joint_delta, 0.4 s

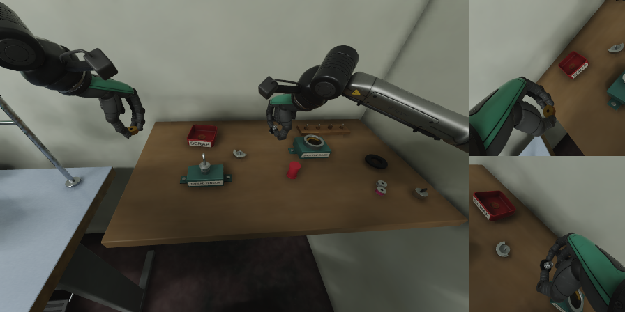R joints 87 59 -66 115 -121 77 -131, 560 -188 946, 4 1 -100, 99 10 4, 10, tips 18 29 107, 18 63 108, 7 44 65, -10 42 57, -21 41 52. L joints 135 56 -113 110 88 -57 35, 555 162 988, 0 1 -100, -93 37 0, 16, tips 15 -31 124, 24 -61 125, 6 -63 126, -10 -43 56, -22 -42 51. Torso joints 181. Base. Camera 178 -13 1231, 72 -13 -68, -15 -99 3

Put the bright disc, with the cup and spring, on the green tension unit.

R516416490529494539528490t500502498i501495497m500500500r500500500l501499501 L500500500500500500500485t500486496i499507498m501506498r500501500l501500500 B500500500
